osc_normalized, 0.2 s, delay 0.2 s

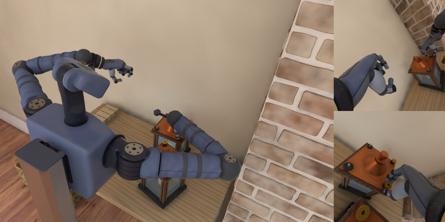R 490 -206 1073, 6 1 -100, 100 0 6, 19, tips 15 30 124, 24 63 126, 6 64 125, -10 42 57, -21 40 52. L 480 115 1282, 33 -34 -88, -62 63 -47, 18, tips 17 -24 106, 17 -70 108, 6 -44 74, -10 -40 66, -21 -39 60. Base. Camera -450 -606 1994, 71 36 -61, 51 -86 7

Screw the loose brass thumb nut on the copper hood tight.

[0.000, 0.000, 0.000, 0.003, -0.007, -0.178, 0.92, -0.002, 0.007, -0.005, 0.000, 0.000, 0.000, 0.000, 0.000, 0.000, 0.000, 0.000, 0.000, -0.003, 0.007, -0.007, 0.000, 0.000, 0.000, 0.000, 0.000, 0.000, 0.62, 0.000, 0.000, 0.000, 0.000, 0.000, 0.000, 0.000, 0.000, 0.000, 0.000, 0.000, 0.000, 0.000, 0.000, 0.000, 0.000, 0.000, 0.000]
